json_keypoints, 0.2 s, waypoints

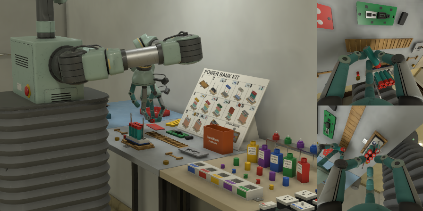R 390 -31 169, 6 18 -98, -99 -10 -8, 25, tips 0 -21 146, 18 10 146, -18 10 146. L 511 86 73, 0 -30 -95, 57 -78 25, 18, tips 0 20 147, 12 -10 145, -12 -10 145. Base. Camera -588 -1786 577, 50 84 -20, 86 -51 -1
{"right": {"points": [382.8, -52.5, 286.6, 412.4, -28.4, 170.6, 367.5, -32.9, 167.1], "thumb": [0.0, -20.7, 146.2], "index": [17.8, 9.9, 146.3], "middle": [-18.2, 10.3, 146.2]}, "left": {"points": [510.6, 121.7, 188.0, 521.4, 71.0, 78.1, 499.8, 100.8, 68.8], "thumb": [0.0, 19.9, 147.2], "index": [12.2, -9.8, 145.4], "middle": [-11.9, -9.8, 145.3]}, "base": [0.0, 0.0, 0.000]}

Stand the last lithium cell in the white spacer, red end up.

{"right": {"points": [436.2, -92.3, 281.7, 461.5, -42.7, 173.0, 417.0, -35.3, 175.4], "thumb": [0.0, -20.3, 146.2], "index": [17.4, 9.6, 146.2], "middle": [-17.7, 9.7, 146.1]}, "left": {"points": [504.9, 110.7, 200.0, 514.4, 47.2, 97.9, 494.0, 58.4, 91.9], "thumb": [0.0, 12.4, 144.5], "index": [10.5, -4.9, 144.1], "middle": [-9.4, -5.7, 143.9]}, "base": [0.3, 0.4, 0.000]}
